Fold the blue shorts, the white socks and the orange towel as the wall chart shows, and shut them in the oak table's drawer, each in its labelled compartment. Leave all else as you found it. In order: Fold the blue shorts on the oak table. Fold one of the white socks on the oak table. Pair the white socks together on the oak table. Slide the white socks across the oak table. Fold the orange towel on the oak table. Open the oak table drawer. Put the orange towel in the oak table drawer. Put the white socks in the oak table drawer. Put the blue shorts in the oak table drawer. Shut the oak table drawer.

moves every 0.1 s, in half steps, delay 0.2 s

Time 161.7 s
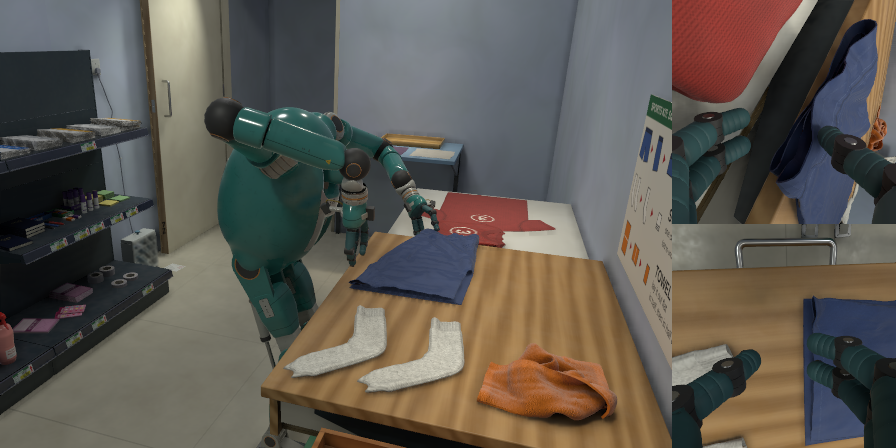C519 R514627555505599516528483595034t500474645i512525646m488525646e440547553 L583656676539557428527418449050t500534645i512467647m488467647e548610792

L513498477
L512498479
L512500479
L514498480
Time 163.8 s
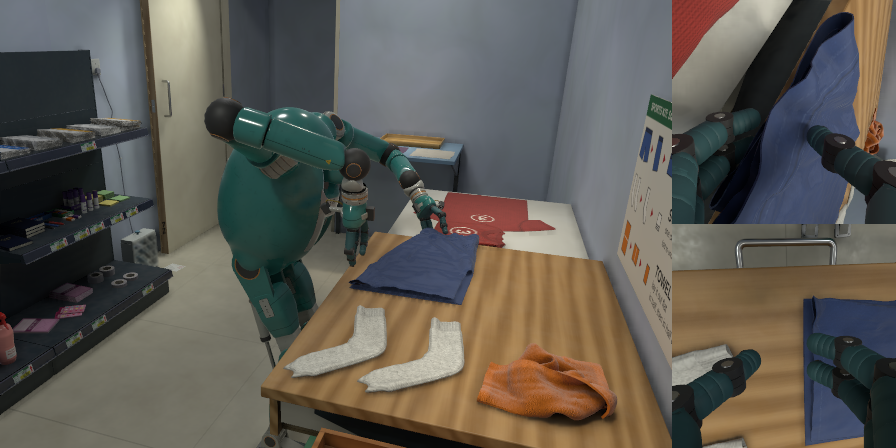C519 R514627555505599516528483595034t500474645i512525646m488525646e440547553 L588653666539558428527418449033t500525645i512475647m488475647e554612782

L499494502t500495500i500505500m500505500
L499494502t500495500i500505500m500505500
L497494503t500495500i500505500m500505500
L497494503t500495500i500505500m500505500
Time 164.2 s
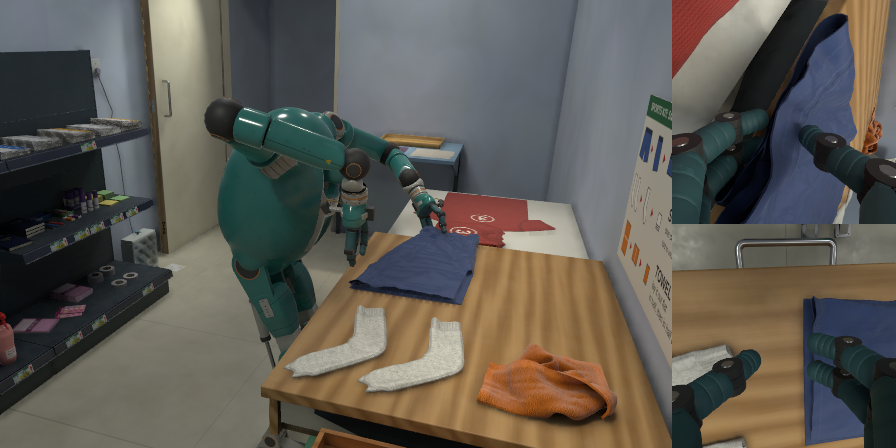C519 R514627555505599516528483595034t500474645i512525646m488525646e440547553 L588652666539557428527418449021t500519645i512481647m488481647e554611783

Lt500495500i500505500m500505500
L499500497t500495500i500506500m500506500
L500502496t500495500i500506500m500506500
L501502494t500495500i500506500m500506500
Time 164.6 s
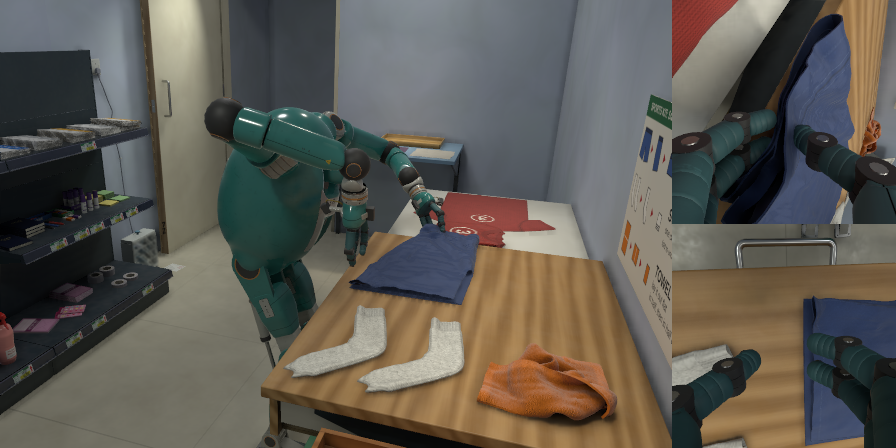C519 R514627555505599516528483595034t500474645i512525646m488525646e440547553 L588651667539557428527418449009t500513645i512487647m488486647e554611784

L498502495t500494499i500506499m500507499
L498502495t500495499i500507499m500507499
Lt500498499i500508499m500508499e503498497
Li500508499m500503499
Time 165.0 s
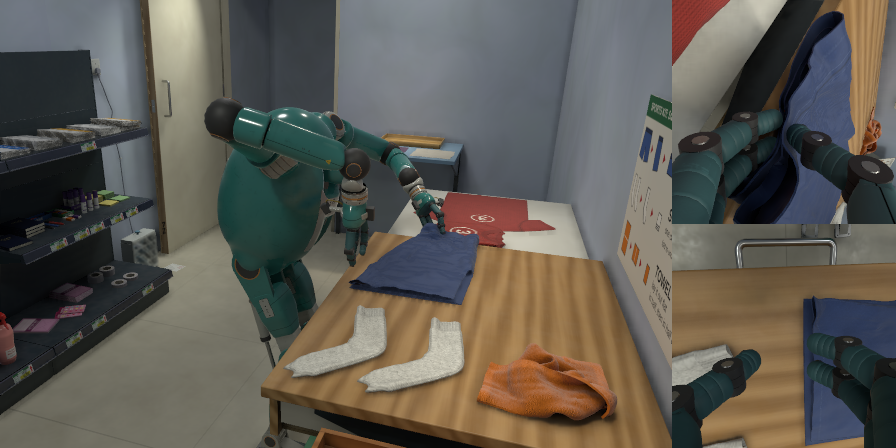C519 R514627555505599516528483595034t500474645i512525646m488525646e440547553 L587651666539557428527418449003t500510647i512491648m488491648e554612783

Lt500490496i500507496m500507496
Lt500480491i500514493m500514493
Lt500471485i500520489m500521489
Lt500471483i500521488m500523488
hold
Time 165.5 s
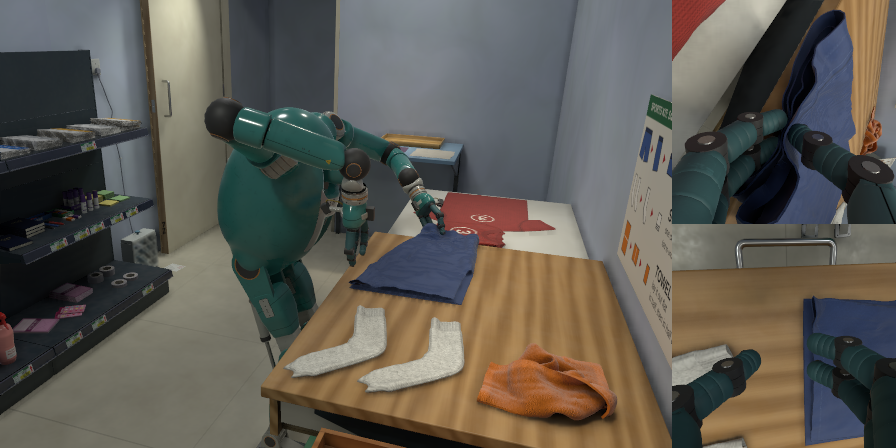C519 R514627555505599516528483595034t500474645i512525646m488525646e440547553 L587651665539557428527418449000t500510647i512494648m488493648e555611782

hold
L499484497503506488500
L499468493508512477500
L499460493511516472500
L499462493511516472500
L499462493511516472500e516468494
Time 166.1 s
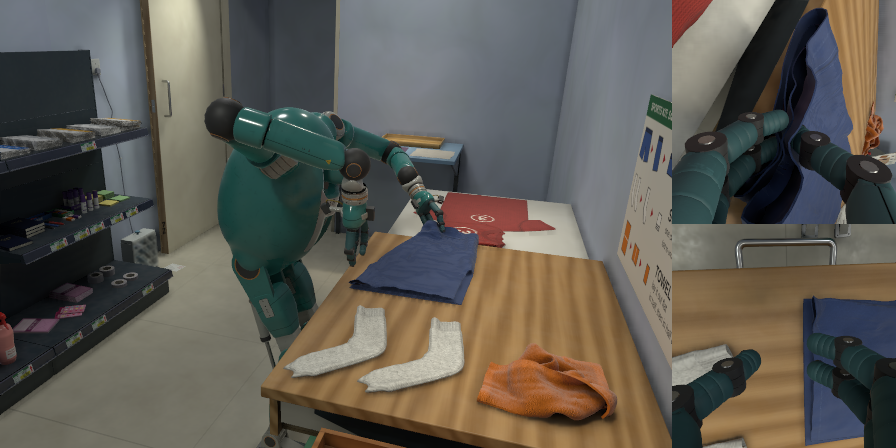C519 R514627555505599516528483595034t500474645i512525646m488525646e440547553 L587648665540556428518418446000t500509646i512496646m488494647e556610782

L499462493510516474500e516466494
L500460491510516474500e513468495
L500462491512514474500e513470491
L499464488517508481500e521464479
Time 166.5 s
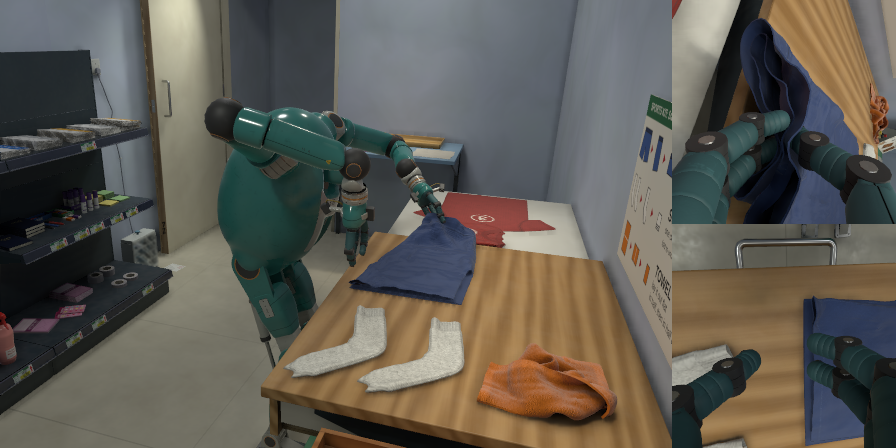C519 R514627555505599516528483595034t500474645i512525646m488525646e440547553 L587639663543553427494421439000t500508646i512496646m488494647e559603781

L495470487523504488500e530462463
L494470484526502492500e534460454
L494472484527500493500e532462449
L495468482526500492500e529458445
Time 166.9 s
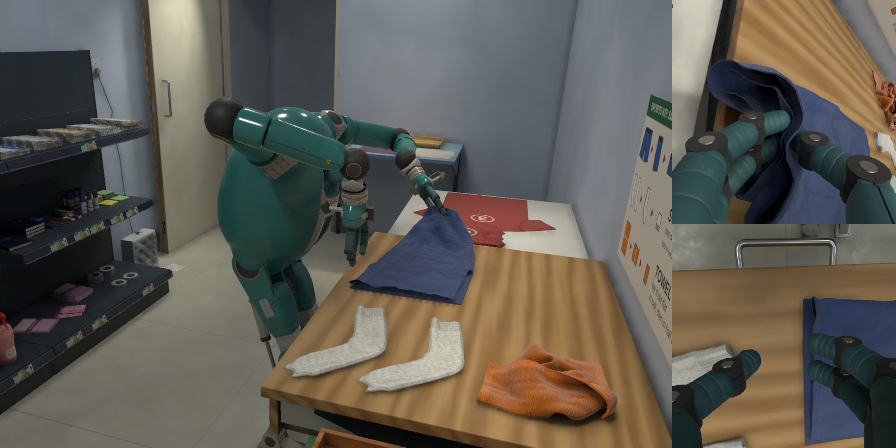C519 R514627555505599516528483595034t500474645i512525646m488525646e440547553 L587632661546556431479431431000t500508646i512496646m488494647e563596777

L495470482526500492500
L496474485526498492500
L496470485526498492500
L495474482527500493500
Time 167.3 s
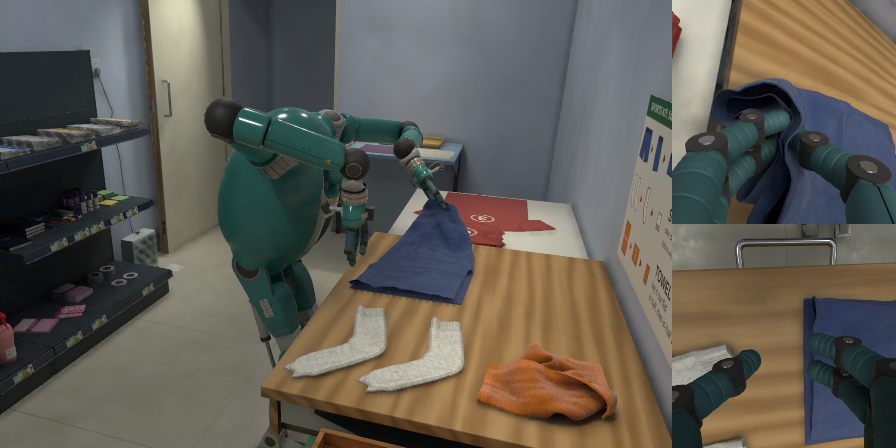C519 R514627555505599516528483595034t500474645i512525646m488525646e440547553 L585626657549566443475447419000t500508646i512496646m488494647e570588765

L494476480527500493500
L494478480527500493500
L494478480528500491500
L494478480528500491500
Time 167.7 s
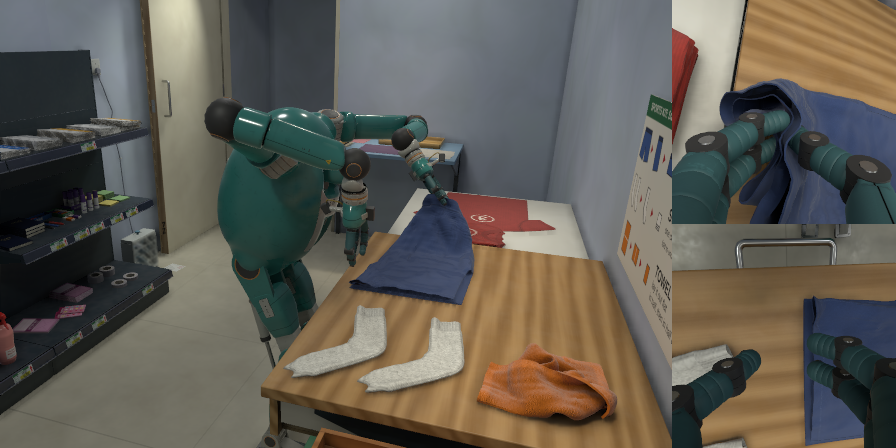C519 R514627555505599516528483595034t500474645i512525646m488525646e440547553 L584621654553573457473466410000t500508646i512496646m488494647e574580752

L494478480528500491500
L494480480528500491500
L493480481526500492500
L497486488515500496500
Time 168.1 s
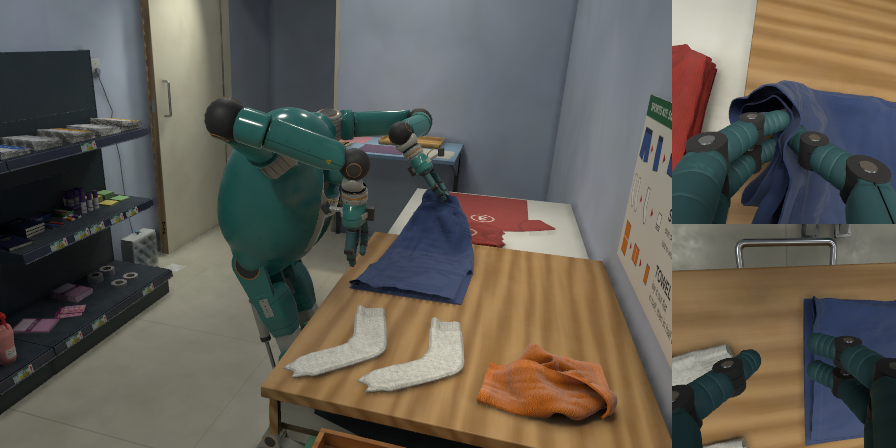C519 R514627555505599516528483595034t500474645i512525646m488525646e440547553 L583616650558577472471487405000t500508646i512496646m488494647e575572737

hold
hold
L499500502500500500500
hold
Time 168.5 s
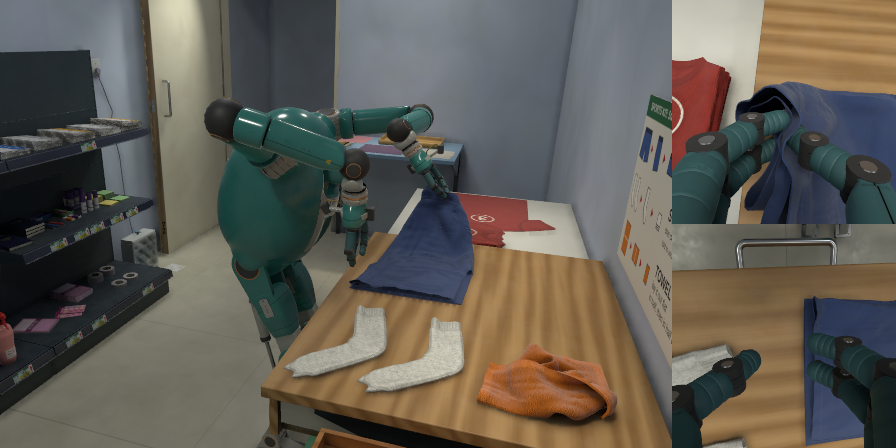C519 R514627555505599516528483595034t500474645i512525646m488525646e440547553 L583614647561577482471500404000t500508646i512496646m488494647e574568729

R500500500
hold
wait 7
L499498497512500497500
L498496495523500493500
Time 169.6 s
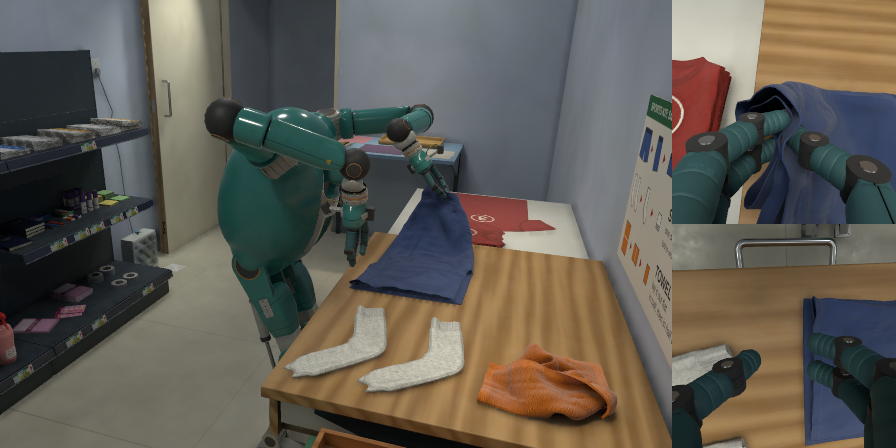C519 R514627555505599516528483595034t500474645i512525646m488525646e440547553 L582614648560578482471500404000t500508646i512496646m488494647e574568729

L499494493528500491500e486470450
L498494495528500491500e482458452
L498492495528500491500e478452451
L498494495528500491500e476454452
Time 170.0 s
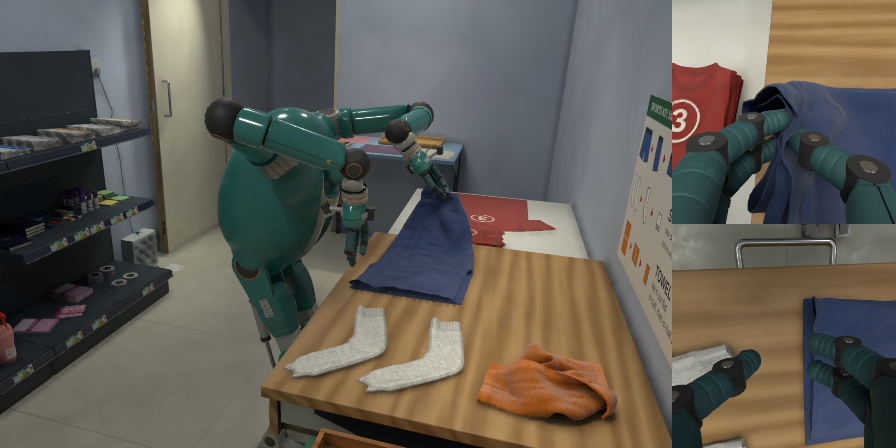C519 R514627555505599516528483595034t500474645i512525646m488525646e440547553 L582613647564577492471514405000t500508646i512496646m488494647e572564722

L498494495528500491500e471454452
L498494495526500492500e470458456
L499498497515498496500
hold
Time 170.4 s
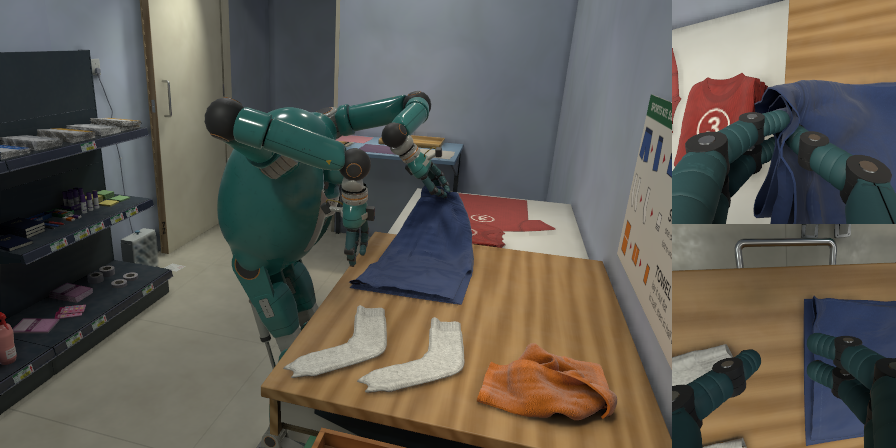C519 R514627555505599516528483595034t500474645i512525646m488525646e440547553 L582612646569572508473536411000t500508646i512496646m488494647e567554711

hold
hold
hold
hold
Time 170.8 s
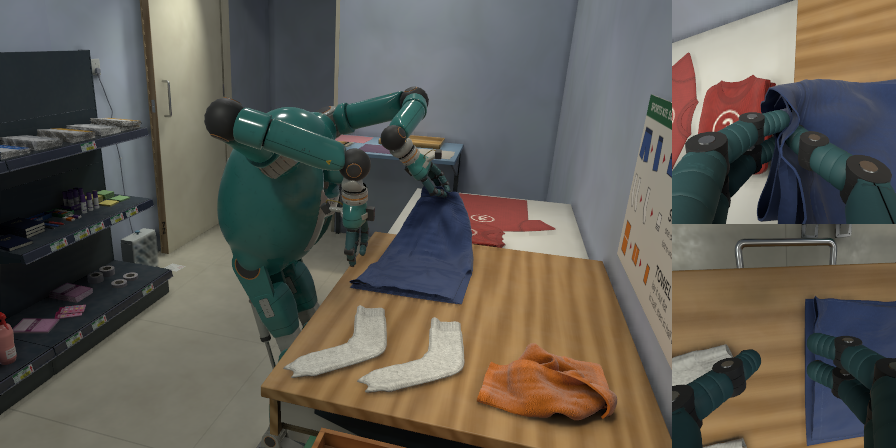C519 R514627555505599516528483595034t500474645i512525646m488525646e440547553 L582612646570570513474542413000t500508646i512496646m488494647e565552708

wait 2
B500497500
B500493500
B500488500
B500483500
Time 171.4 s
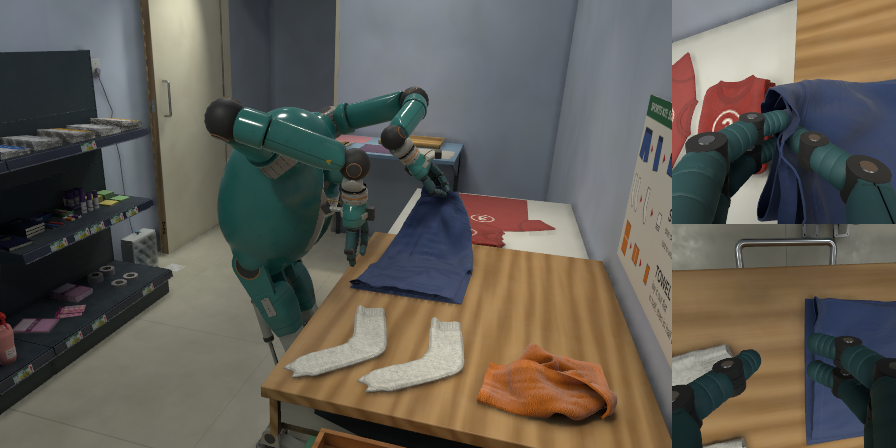C519 R514627555505599516528483595034t500474645i512525646m488525646e440547553 L582612646570570513474542413000t500508646i512496646m488494647e565552707

B500478500
B500475500
B499472500
B499469500
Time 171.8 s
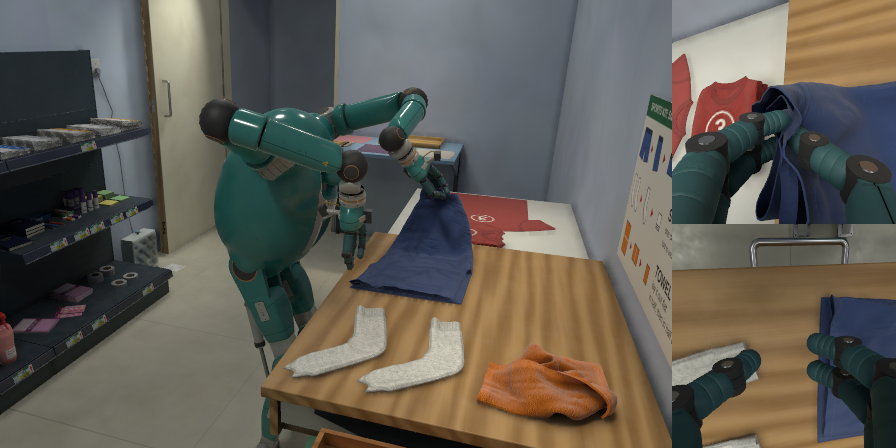C519 R512627549505599516528483595034t500474645i512525646m488525646e438547546 L580612639570570513474542413000t500508646i512496646m488494647e563552701

B500466500
B500464500
B500463500
B500463501
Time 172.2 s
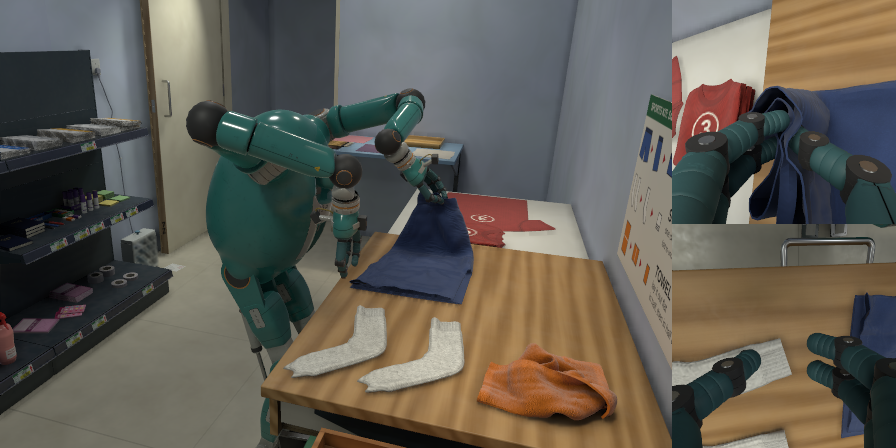C519 R508626536505599516528483595034t500474645i512525646m488525646e434547534 L576612627570570513474542413000t500508646i512496646m488494647e559552688

B500463501
B499462500
B499463500
B500465500
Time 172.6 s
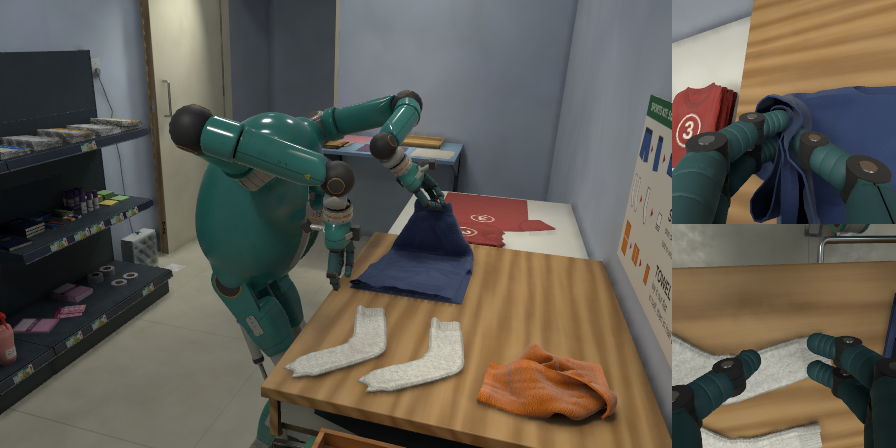C519 R504627521505599516528483595034t500474645i512525646m488525646e430547518 L572612611570570513475542413000t500508646i512496646m488494647e554552673

B500467500
B500469500
B500472500
B500476500
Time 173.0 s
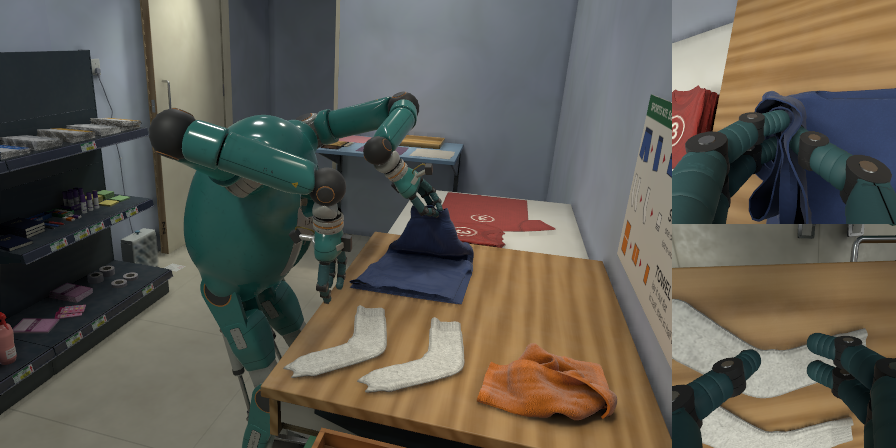C519 R499627506505599516528483595034t500474645i512525646m488525646e425547504 L567612596570570513474542413000t500508646i512496646m488494647e550552658

B499480500
B499484500
B500488500
B500493500
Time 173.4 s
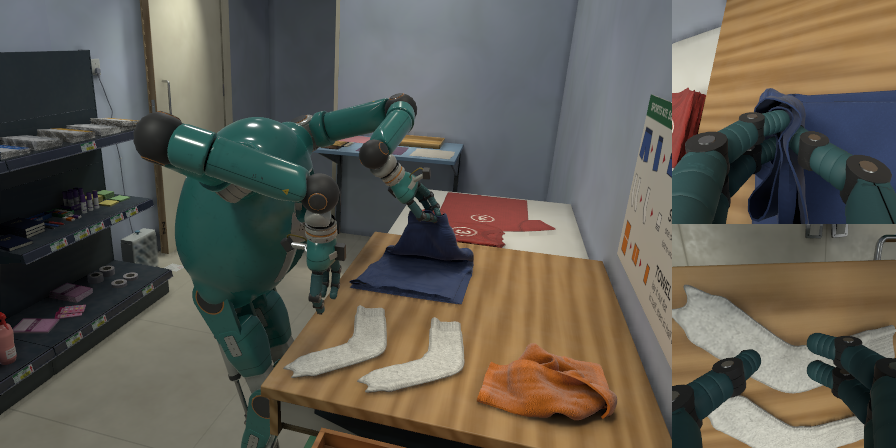C519 R496627495505599516528483595034t500474645i512525646m488525646e422547493 L564612586570570513475542413000t500508646i512496646m488494647e547552648

hold
hold
hold
hold
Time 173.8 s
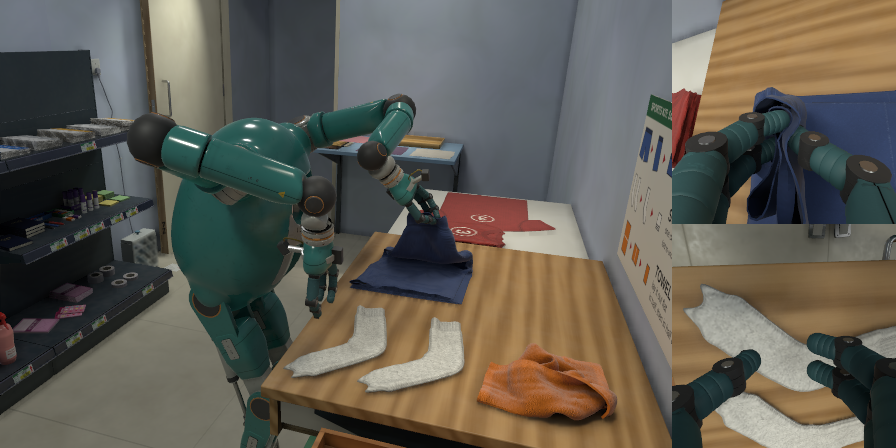C519 R495627492505599516528483595034t500474645i512525646m488525646e421547490 L563612583570570513475542413000t500508646i512496646m488494647e546552645

hold
hold
hold
L498506495512502497500e484490473
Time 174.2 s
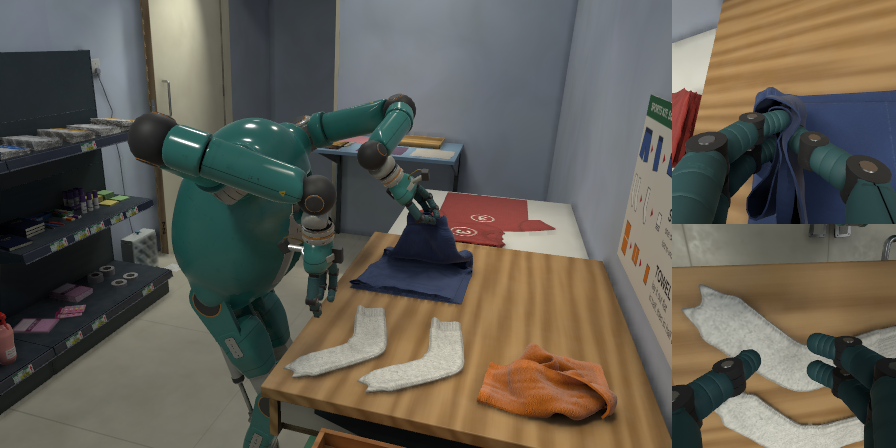C519 R495627493505599516528483595034t500474645i512525646m488525646e421547490 L563612583570570513474542413000t500508646i512496646m488494647e546552645

L496514485526504492500e467482446
L494516480529504489500e459482435
L495516482529504489500e456486436
L497514483529504489500e452490437
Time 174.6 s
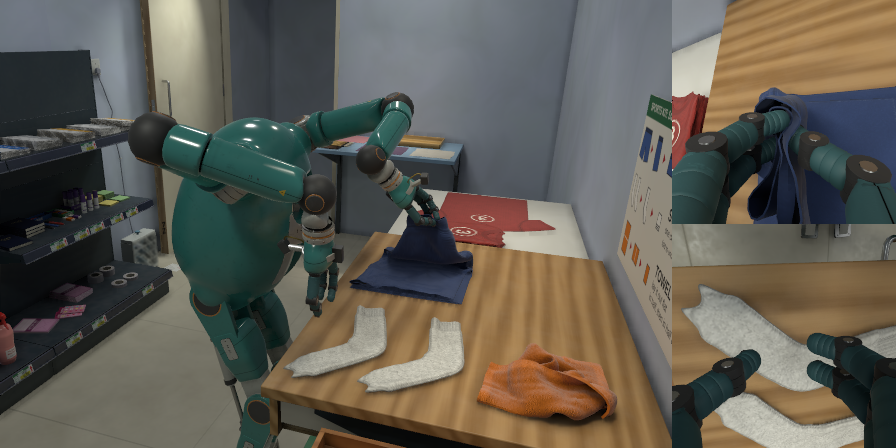C519 R495626493505599516528483595034t500474645i512525646m488525646e421547490 L563613583571568517474548416000t500508646i512496646m488494647e543550639

L496516485529504489500e451496438
L494516484528504491500e450502440
L495518482530504492500e449510442
L497516483529504489500
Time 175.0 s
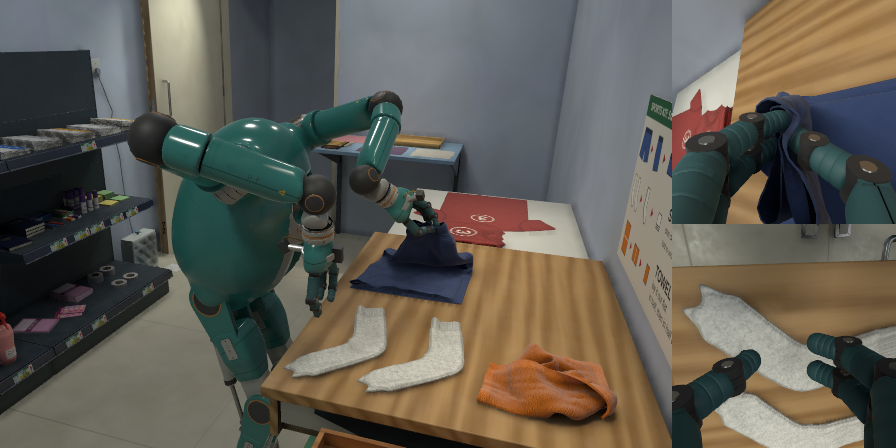C519 R495626493505599516528483595034t500474645i512525646m488525646e421547490 L562616579578555530477569431000t500508646i512496646m488494647e533548626

L497518483529504489500
L496518485531504490500e475548462
L497518483529504489500
L497526481526504490500
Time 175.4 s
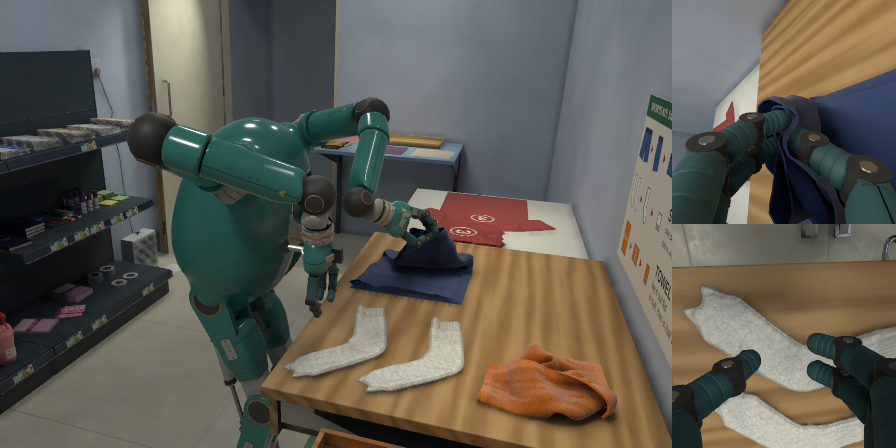C519 R495627492505599516528483595034t500474645i512525646m488525646e421547490 L561620575582542538481584449000t500508646i512496646m488494647e524553614

L495532478522506490500
L495536478521506492500
L495538478521506492500
L495538476522504490500
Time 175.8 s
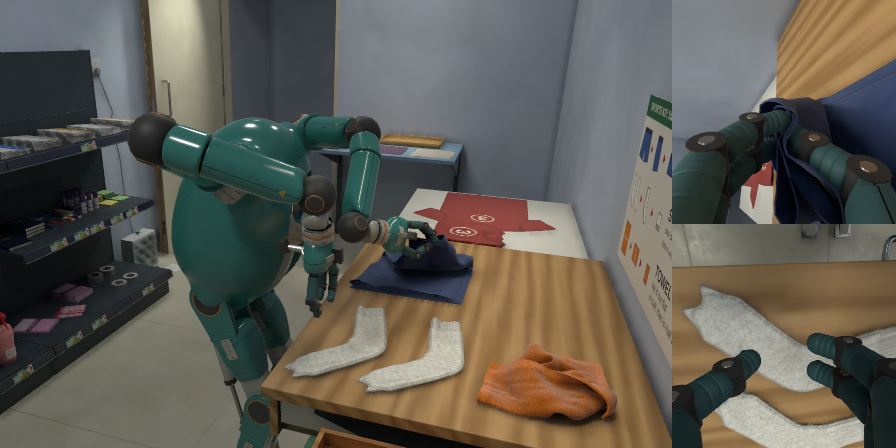C519 R495627493505599516528483595034t500474645i512525646m488525646e421547490 L561624572586529543486593465000t500508646i512496646m488494647e518564607

L495534478520504489500
L495522487511504494500t500474485
hold
L500500500
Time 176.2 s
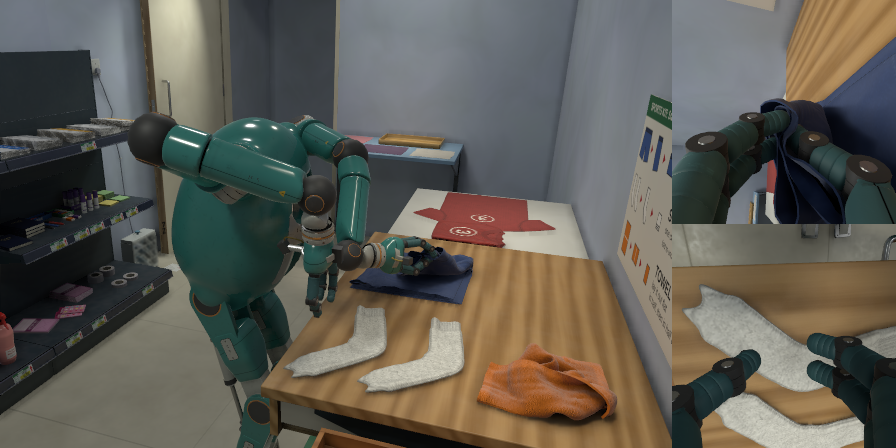C519 R495627492505599516528483595034t500474645i512525646m488525646e421547490 L559633567589515543492598483000t500508646i512496646m488494647e510579601

hold
hold
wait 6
L500498500515502507500
L502496501529504513500
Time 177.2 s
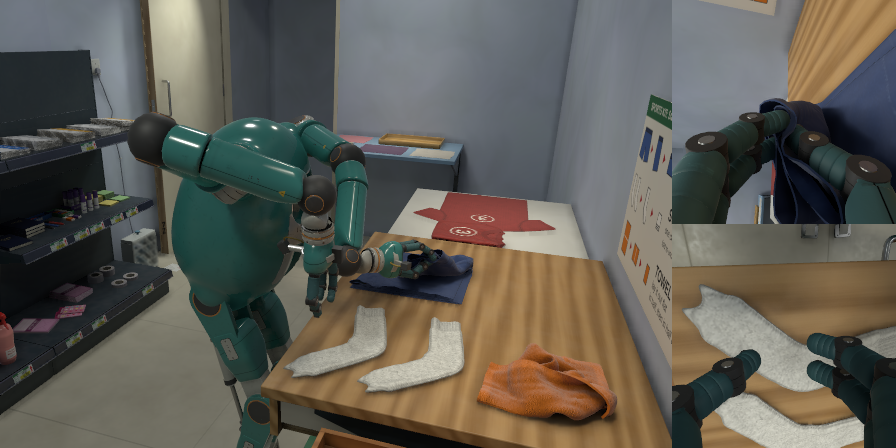C519 R495627493505599516528483595034t500474645i512525646m488525646e421547490 L559634566589514542493598484000t500508646i512496646m488494647e509580601

L503494499533504515500
L503494499533504515500
L501494498533506515500
L500496500532506517500
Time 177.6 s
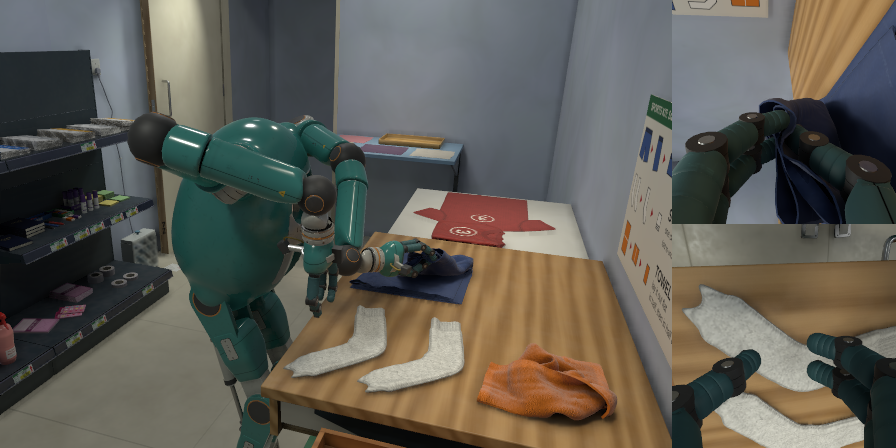C519 R495627493505599516528483595034t500474645i512525646m488525646e421547490 L560633566589513543485599500000t500508646i512496646m488494647e509579601

L502496501532504517500
L502496501533504515500
L502494501533504515500
L501494498532504517500
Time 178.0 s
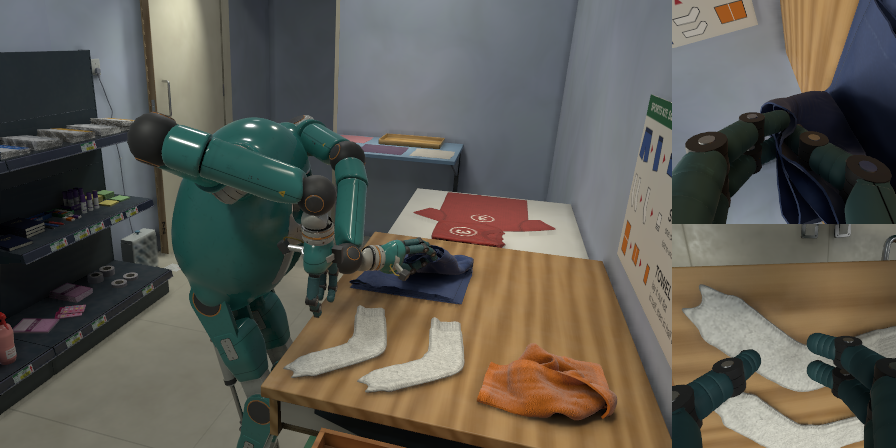C519 R495627493505599516528483595034t500474645i512525646m488525646e421547490 L560632566589514543474593524000t500508646i512496646m488494647e509578601

L503494499532504517500
L502496501533506515500
L502494501533506515500
L500494500533504515500
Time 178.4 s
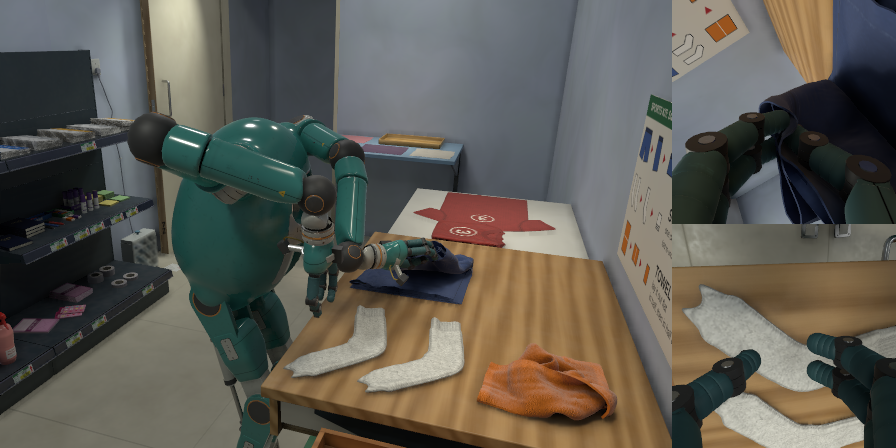C519 R495627493505599516528483595034t500474645i512525646m488525646e421547490 L560631566589514543465581547000t500508646i512496646m488494647e508577601

L500496500532504517500
L502496501532504517500
L503494499533504515500
L503494499531504514500
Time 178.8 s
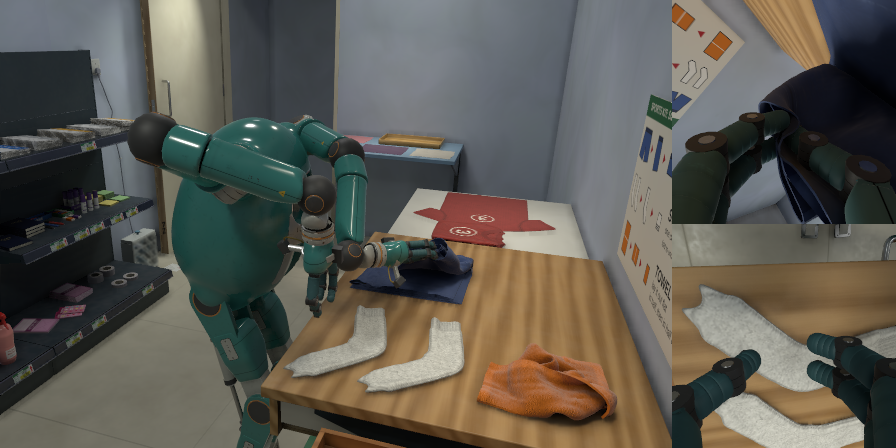C519 R495627493505599516528483595034t500474645i512525646m488525646e421547490 L560630566589513543459563566000t500508646i512496646m488494647e508576601

L500496500520504509500
hold
hold
hold
